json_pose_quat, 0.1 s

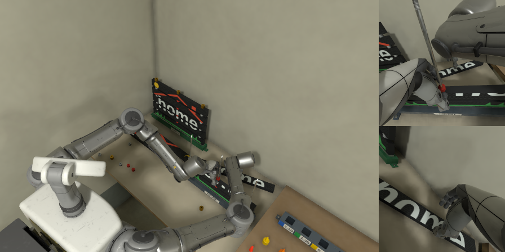R 848 -269 76, 0 0 -100, 98 19 0, 59, tips 12 13 134, 25 88 135, 6 89 135, -11 89 131. L 667 -213 143, 9 -40 -91, -98 -21 0, 15, tips 16 -29 122, 17 -73 124, 7 -47 80, -11 -44 71. Base. Camera -131 -519 1270, 62 39 -68, 56 -83 4
{"right": {"position": [0.848, -0.269, 0.076], "rotation": [0.000, -0.638, -0.770, 0.001], "gripper": 0.059, "thumb": [0.012, 0.013, 0.134], "index": [0.025, 0.088, 0.135], "middle": [0.006, 0.089, 0.135], "ring": [-0.011, 0.089, 0.131]}, "left": {"position": [0.667, -0.213, 0.143], "rotation": [0.131, 0.762, -0.613, 0.163], "gripper": 0.015, "thumb": [0.016, -0.029, 0.122], "index": [0.017, -0.073, 0.124], "middle": [0.007, -0.047, 0.080], "ring": [-0.011, -0.044, 0.071]}, "base": [0.000, 0.000, 0.000]}

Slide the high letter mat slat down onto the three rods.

{"right": {"position": [0.848, -0.270, 0.073], "gripper": 0.060, "index": [0.025, 0.089, 0.135]}, "left": {"position": [0.667, -0.211, 0.146]}}
